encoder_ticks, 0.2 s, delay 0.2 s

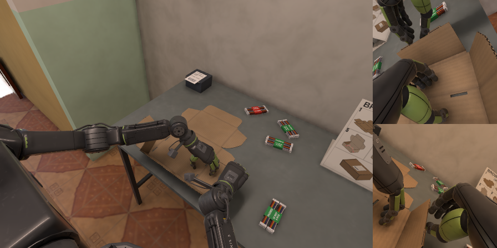R joints 31 49 -50 111 3 -49 65, 553 -205 77, 45 11 -88, 89 3 46, 14, tips 15 33 125, 21 63 126, 4 61 126, -12 62 122, -28 64 109. L joints 52 0 -52 60 57 -64 -31, 543 -89 17, 1 0 -100, -34 94 0, 55, tips 15 -13 124, 22 -84 125, 4 -83 125, -13 -83 122, -28 -85 110. Torso joints 398. Base. Camera 118 -364 759, 55 47 -70, 65 -76 0
2404,2607,1484,3311,2085,1493,2793,14,15,33,125,21,63,126,4,61,126,-12,62,122,-28,64,109,2644,2052,1459,2733,2691,1323,1701,55,15,-13,124,22,-84,125,4,-83,125,-13,-83,122,-28,-85,110,398,0,0,2048

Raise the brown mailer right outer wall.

2409,2669,1503,3307,2143,1541,2777,14,15,33,125,21,62,126,4,61,126,-12,62,122,-28,65,109,2640,2072,1466,2790,2683,1302,1742,48,17,-21,124,20,-84,125,4,-83,126,-12,-83,122,-28,-84,110,398,0,0,2048
